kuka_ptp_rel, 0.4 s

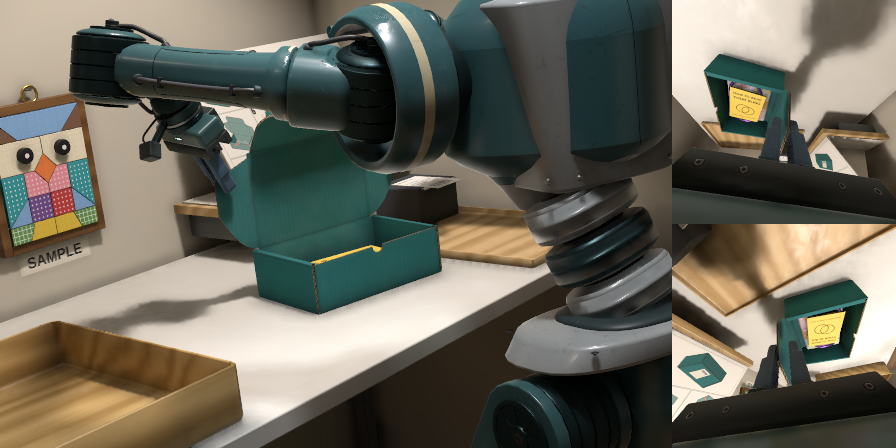R joints 79 22 -63 55 91 -86 -65, 618 -107 967, 4 48 -88, -100 -6 -8, 15. L joints 106 49 -111 83 121 -60 -52, 565 218 977, 18 -44 -88, 97 24 8, 10. Torso joints 366. Base. Camera -955 792 1273, 87 -43 -23, -47 -88 -12

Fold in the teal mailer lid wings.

R: PTP_REL {A1 -0.78, A2 0.69, A3 -0.12, A4 2.09, A5 -0.16, A6 -0.02, A7 1.50}
R: GRIP(0.0)
L: PTP_REL {A1 -0.39, A2 0.12, A3 -0.02, A4 0.82, A5 -0.03, A6 0.28, A7 0.64}
L: GRIP(0.0)
